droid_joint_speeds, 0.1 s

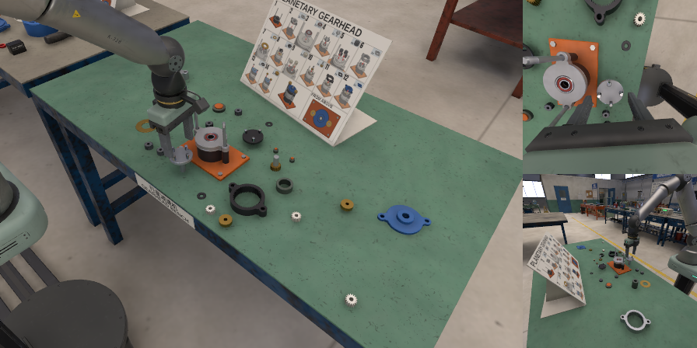R joints 68 27 47 115 -26 49 -105, 430 -214 911, 0 0 -100, -99 -16 0, 65. Torso joints 469. Base. Camera 13 -798 1509, 55 44 -71, 64 -77 3

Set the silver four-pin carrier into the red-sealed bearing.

[-0.05, 0.07, -0.07, 0.06, -0.09, -0.12, 0.06, 0.41, 0.000, 0.000, 0.000, 0.00]
